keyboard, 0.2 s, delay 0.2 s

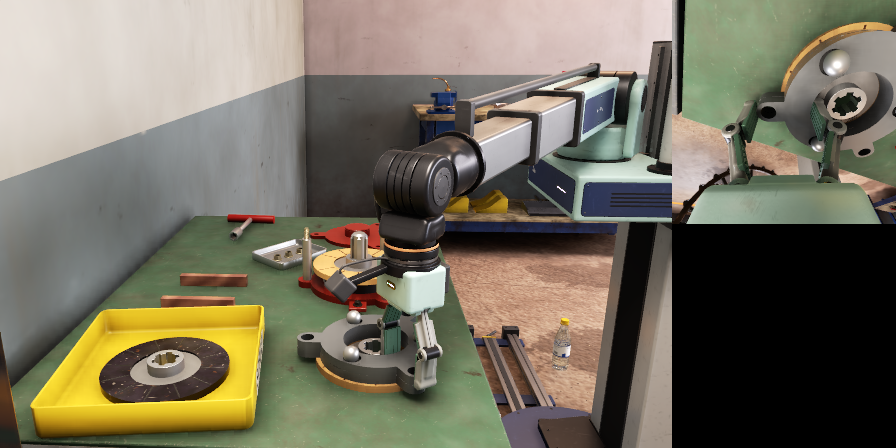R 86 368 637, 0 100 0, -46 0 89, 63. Base. Camera 401, 0 28 96, 100 0 0

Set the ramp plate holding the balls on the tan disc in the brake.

> r15 x10
